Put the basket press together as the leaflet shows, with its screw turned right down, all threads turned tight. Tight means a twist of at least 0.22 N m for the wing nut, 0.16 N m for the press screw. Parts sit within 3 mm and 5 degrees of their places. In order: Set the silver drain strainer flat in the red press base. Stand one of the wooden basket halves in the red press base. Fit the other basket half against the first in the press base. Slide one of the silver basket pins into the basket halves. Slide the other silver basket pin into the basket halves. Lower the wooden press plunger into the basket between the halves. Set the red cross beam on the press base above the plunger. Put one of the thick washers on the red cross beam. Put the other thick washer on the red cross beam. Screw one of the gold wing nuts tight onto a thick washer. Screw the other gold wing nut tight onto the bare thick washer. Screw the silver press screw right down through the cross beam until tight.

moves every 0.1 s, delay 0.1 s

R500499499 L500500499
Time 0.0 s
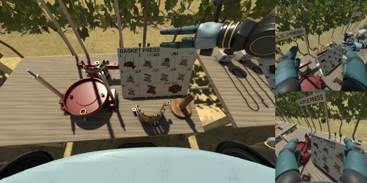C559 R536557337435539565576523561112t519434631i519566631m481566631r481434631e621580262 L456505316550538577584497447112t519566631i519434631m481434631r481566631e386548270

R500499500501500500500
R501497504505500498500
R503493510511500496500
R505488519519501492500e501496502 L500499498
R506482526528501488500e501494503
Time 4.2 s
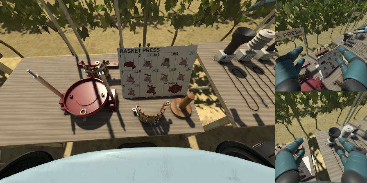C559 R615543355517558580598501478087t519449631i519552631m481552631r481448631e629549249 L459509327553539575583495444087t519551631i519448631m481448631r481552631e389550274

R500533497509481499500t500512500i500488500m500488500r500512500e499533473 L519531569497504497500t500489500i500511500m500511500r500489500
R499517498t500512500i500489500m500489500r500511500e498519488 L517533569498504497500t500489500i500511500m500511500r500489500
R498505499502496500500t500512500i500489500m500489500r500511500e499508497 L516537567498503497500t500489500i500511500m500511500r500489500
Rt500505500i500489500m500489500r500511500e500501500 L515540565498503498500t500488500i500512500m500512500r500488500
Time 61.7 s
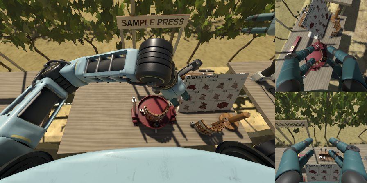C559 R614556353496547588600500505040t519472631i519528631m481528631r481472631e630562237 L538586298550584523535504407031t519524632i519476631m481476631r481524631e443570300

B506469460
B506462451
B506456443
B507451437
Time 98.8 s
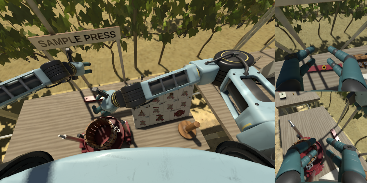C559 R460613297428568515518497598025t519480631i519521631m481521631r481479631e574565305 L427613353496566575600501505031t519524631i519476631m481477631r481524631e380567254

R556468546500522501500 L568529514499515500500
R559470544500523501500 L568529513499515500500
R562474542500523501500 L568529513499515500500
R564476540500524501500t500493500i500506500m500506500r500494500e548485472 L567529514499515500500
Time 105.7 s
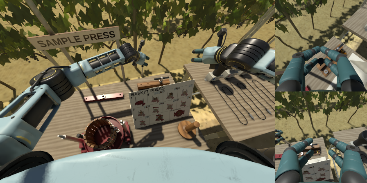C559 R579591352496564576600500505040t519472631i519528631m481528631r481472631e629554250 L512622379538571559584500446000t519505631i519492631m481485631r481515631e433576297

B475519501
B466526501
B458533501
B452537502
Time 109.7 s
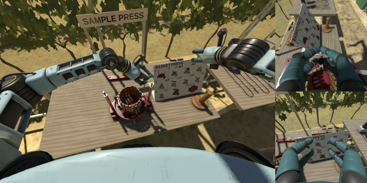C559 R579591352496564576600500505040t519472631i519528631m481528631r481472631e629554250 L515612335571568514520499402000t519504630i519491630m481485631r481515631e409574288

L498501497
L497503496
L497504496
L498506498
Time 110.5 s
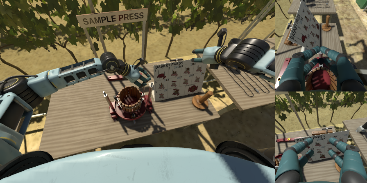C559 R579591352496564576600500505040t519472631i519528631m481528631r481472631e629554250 L514617334571568514520500402000t519504630i519491630m481485631r481515631e409576288

L499530498
L499531498
L499530499i500503498
L499530499
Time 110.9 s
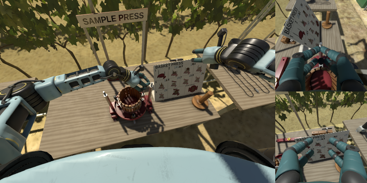C559 R579591352496564576600500505040t519472631i519528631m481528631r481472631e629554250 L514626334571568514520499402000t519504630i519491630m481485631r481515631e410581286

L499530499
L499528498i500503499
L498523499
L499517499
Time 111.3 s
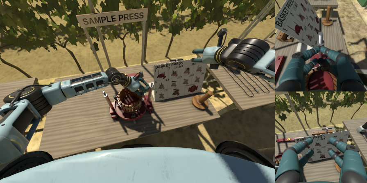C559 R579591352496564576600500505040t519472631i519528631m481528631r481472631e629554250 L514638334572568514520499402000t519504630i519491630m481485631r481515631e412585285

L499510498
hold
hold
hold
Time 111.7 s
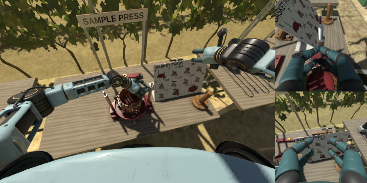C559 R579591352496564576600500505040t519472631i519528631m481528631r481472631e629554250 L514642334572568514520500402000t519504630i519491630m481485631r481515631e413587284

Lt500500499i500502499r500496498
Lt500507500i500496500m500500499r500500499
Lt500515501i500489501m500496500r500504500
Lt500516501i500487501m500495500r500505500
Lm500495500r500505500
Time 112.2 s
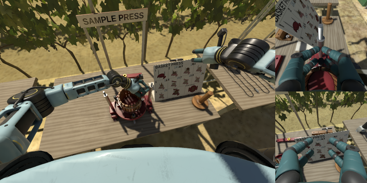C559 R579591352496564576600500505040t519472631i519528631m481528631r481472631e629554250 L514642334571569514520500402007t519511631i519488630m481484631r481516631e413587284

Li500495500m500497500r500503500
Lt500501500m500499500
hold
Lt500499500i500501500
hold
Lt500499500
hold
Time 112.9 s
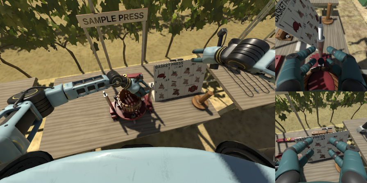C559 R579591352496564576600500505040t519472631i519528631m481528631r481472631e629554250 L514642334571569514520500402025t519521631i519479631m481479631r481521631e413587284

hold
R507490495499502500500t500495500i500505500m500505500r500495500 L492489498
R517481491497505500500 L483479497500499500500t500506500i500494500m500494500r500506500
R532474484494509500500 L469469497501495500500t500507500i500493500m500493500r500507500
R544476478492512500500 L456466497501490500500t500506500
R551495474491514501500 L443467499501484499500
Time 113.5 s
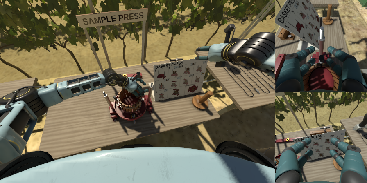C559 R584586350500567574600500500048t519468631i519532631m481532631r481468631e629553247 L509636333571569516522500402033t519525631i519475631m481476631r481524631e407584282

R552519473491514501500 L435470502500479499500m500498500r500502500
R546543475492512501500 L430473503500475499500i500499500
R540556478494510500500 L429473505501474499500
R532564481495507500500 L429473505501474499500
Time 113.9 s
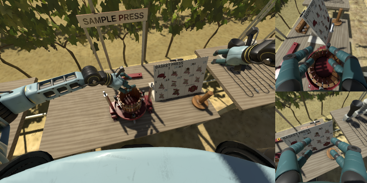C559 R602590341510574566599501484049t519467631i519533631m481533631r481468631e630552236 L489625335566568532543500410039t519528631i519472631m481472631r481528631e391577272

R527567483496506500500e500502492 L429473505501474500500
R523569485496505500500e501504500 L429473505501473500500
R521569486497505500500e502504505 L429473505501473500500
R521570486497504500500e502504511 L430473505501473499500
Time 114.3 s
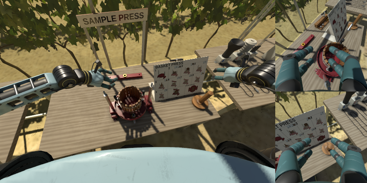C559 R613613336515577562597500476049t519467631i519533631m481533631r481468631e630552232 L464616337553567552569501428039t519528631i519472631m481472631r481528631e380568256

R521570485497504501500e501505516 L430474505501474499500
R520569485498504501500e500508520 L429474506501474499500
R519566486498504500500 L429473506501474500500
R515555489498503500500 L429473506501473500500
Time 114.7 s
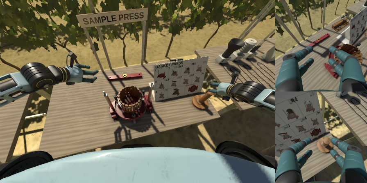C559 R620637331517580558596500471049t519467631i519533631m481533631r481467631e630554237 L439606340535566567588501453039t519528631i519472631m481472631r481528631e375558242

R511541491498502500500 L430473506501473500500
R506523494 L431473506501473499500
L434474505501475499500
L444478504501479500500
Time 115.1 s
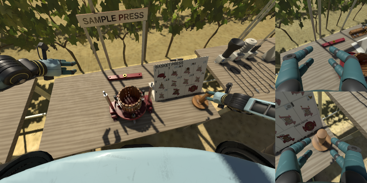C559 R625654328519581556595500469049t519467631i519533631m481533631r481467631e630557243 L415597342513565575598500483039t519528631i519472631m481472631r481528631e375552232

R500499499 L458483502501484500500
L475490501
hold
hold
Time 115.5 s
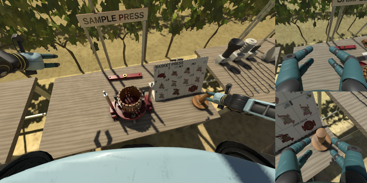C559 R625654328519581556595500468049t519467631i519533631m481533631r481467631e630557244 L399591344498564576600500502039t519528631i519472631m481472631r481528631e375550229

L500500499500499501500
hold
hold
hold
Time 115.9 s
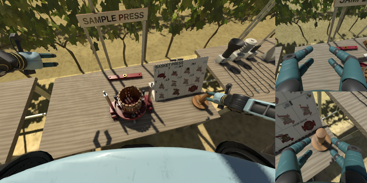C559 R625654328519581556595500468049t519467631i519533631m481533631r481467631e630557243 L397591344496564576600500505039t519528631i519472631m481472631r481528631e375550229

hold
hold
R500500500
R501500500 L501499499
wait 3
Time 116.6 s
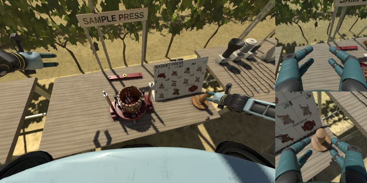C559 R625654328519581556595500468049t519467631i519533631m481533631r481467631e630557244 L398591344496564576600500505039t519528631i519472631m481472631r481528631e375550229

R502507504
R504515510
R505520513500501500500
R504520513t500506500i500494500m500494500r500506500e496509525 L500500500
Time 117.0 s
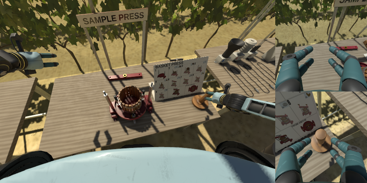C559 R626656330519581556595500468049t519467631i519533631m481533631r481467631e630558246 L398591344496564576600500505039t519528631i519472631m481472631r481528631e375550230

R504518512t500512500i500488500m500488500r500512500e495507523
R504514510t500512500i500488500m500488500r500512500
R502509506t500503500i500494499m500495499r500505499
Rt500510496i500483494m500484494r500516494
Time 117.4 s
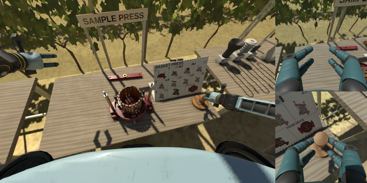C559 R628664334519581556595500468032t519476631i519524632m481524631r481476631e628562254 L398591344496564576600500505039t519528631i519472631m481472631r481528631e375550229

R500502500t500519492i500469486m500472487r500528487
Rt500525489i500462480m500467482r500533482
Rt500523490m500478487r500522487
Rt500525490i500462480m500482490r500518490
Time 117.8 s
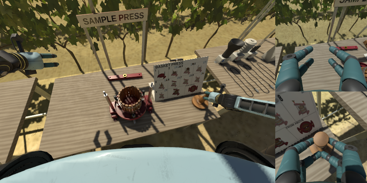C559 R628665335519581556595500468029t519478630i519523631m481505624r481495624e628562255 L398591344496564576600500505039t519528631i519472631m481472631r481528631e375550230

Ri500463481m500484491r500516491
R501500499t500524491i500464482m500484492r500516492
Rt500523491i500465483m500485492r500515492
Rt500522492i500466484m500486493r500514493
Rt500521492i500467485m500487493r500513493
R501498499t500520493i500469486m500489494r500511494
R500487499t500519493i500470487m500490494
R499472499t500519494m500490495r500510495
R493451497501498500500i500470488
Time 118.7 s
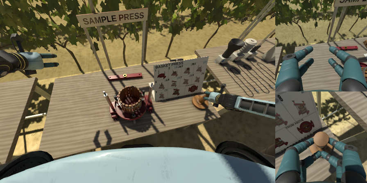C559 R628664335519581555595500468029t518478630i519523631m481506626r481495626e628562254 L398591344496564576600500505039t519528631i519472631m481472631r481528631e375550229

R486434495501496500500t500518494i500471488
R480424493501494500500m500491495r500509495
R478421493500494500500t500517495i500472489m500492496r500508496
R477422493500494500500t500516495m500493496r500507496
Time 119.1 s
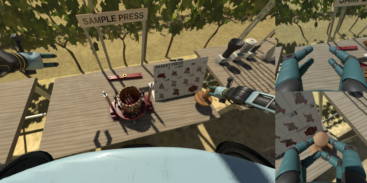C559 R624644334518581556596500471029t518478630i519523631m481506626r481494626e630556241 L398591344496564576600500505039t519528631i519472631m481472631r481528631e375550229

R477422494500493501500i500473490
R477423494500493501500i500474490m500494497r500506497e497496473
R476422493500493500500t500515495i500475490r500505497e497500479
R473423493500493500500i500475491m500495498r500505498
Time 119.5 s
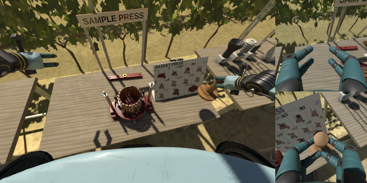C559 R618621332514581557597500477029t518478631i519523631m481506626r481494626e629553229 L398591344496564576600500505039t519528631i519472631m481472631r481528631e375550229

R469424493501492500500t501514496i500476491m500496498
R464428493501491500500r500504498
R458432494501490500500
R450438495500489500500
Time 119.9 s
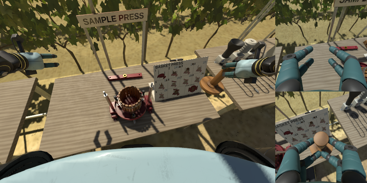C559 R606592330508581558599500487029t519478631i519523631m481506626r481494626e629553226 L398591344496564576600500505039t519528631i519472631m481472631r481528631e375550230

R443445495500488500500i500477492
R436454495500486500500t500514496m500497499r500503499
R430463496500485501500t500513496i500478492
R425475497500485501500
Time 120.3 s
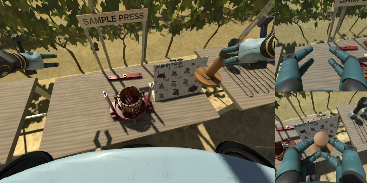C559 R588573328500581559600499501029t519478631i519523631m481506626r481494626e630552236 L398591344496564576600500505039t519528631i519472631m481472631r481528631e375550230

R422485497501485501500
R420494498501484501500e485490562
R420501498501484501500e480488561
R420507498500483501500
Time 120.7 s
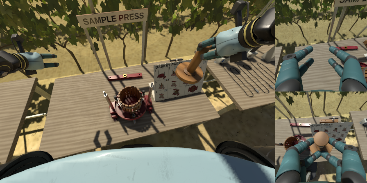C559 R562567327490581558598500518029t519478631i519523631m481507626r481493626e628549256 L398591344496564576600500505039t519528631i519472631m481472631r481528631e375550229

R421512498500483501500
R423518497500483501500
R425524497501484501500
R429533496501484501500
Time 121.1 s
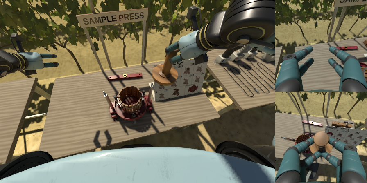C559 R534571327479581554593500537029t519478631i519523631m481507626r481493626e618546278 L398591344496564576600500505039t519528631i519472631m481472631r481528631e375550229

R433541496501484501500
R440550496501485502500e462519533
R446556495501486502500e466522527
R453560495500487502500
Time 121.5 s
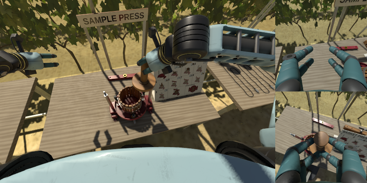C559 R511584326469581549584499554029t519478631i519523631m481507626r481493626e604549293 L398591344496564576600500505039t519528631i519472631m481472631r481528631e376550229

R459559495500488501500
R471552496501491501500
R483541497501495501500
R493525497
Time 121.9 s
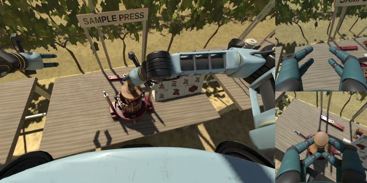C559 R496605325463581544576500565029t519478631i519523631m481507626r481493626e593558299 L398591344496564576600500505039t519528631i519472631m481472631r481528631e376550229

hold
hold
R501500498
hold
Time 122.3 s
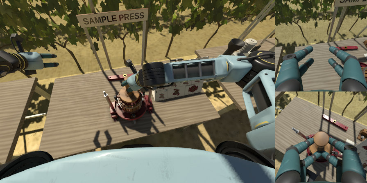C559 R494611325461581544575500566029t519478631i519523631m481507626r481493626e592562300 L398591344496564576600500505039t519528631i519472631m481472631r481528631e376550229

hold
R502502499501500501500
R502506499502500502500
R502514498
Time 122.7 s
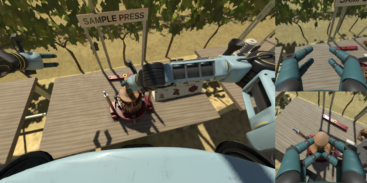C559 R494612325461581544575500566029t519478631i519523631m481507626r481493626e592562300 L398591344496564576600500505039t519528631i519472631m481472631r481528631e376550229

R502522498
R502529499501500500500
R501533499
R501534499
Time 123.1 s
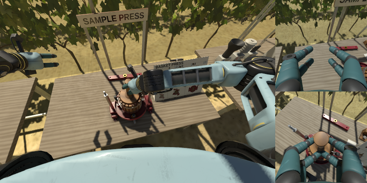C559 R494619325460580545575500566029t519478631i519523631m481507626r481493626e592566299 L398591344496564576600500505039t519528631i519472631m481472631r481528631e375550229

R501534498
R501534498
R502534498
R502534499e496514497
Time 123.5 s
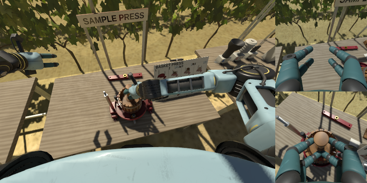C559 R494629325460580546575499566029t519478631i519523631m481507626r481493626e591573298 L398591344496564576600500505039t519528631i519472631m481472631r481528631e376550229

R502532498
R501527498
R501520498
R501511499
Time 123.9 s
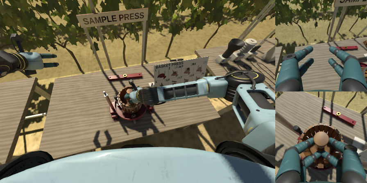C559 R494642325460580546575499566029t519478631i519523631m481507626r481493626e589578296 L398591344496564576600500505039t519528631i519472631m481472631r481528631e376550229

hold
Ri501479493m500498499r500503499
hold
Ri501479492
Ri501479492
Ri501479493
Ri501479493r500502499
R502499499i501479493
Ri501479493
Rt499512497i501479493
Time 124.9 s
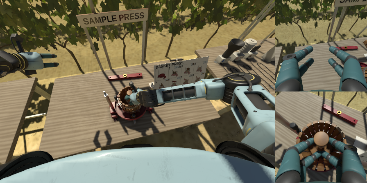C559 R494646325460580546575499566030t519478631i519524631m481507626r481493627e589579296 L398591344496564576600500505039t519528631i519472631m481472631r481528631e376550229

Ri501479493
Ri501479493
Rt500512496i501479493m500498499
Rt500506498i501489497m500499499r500501499
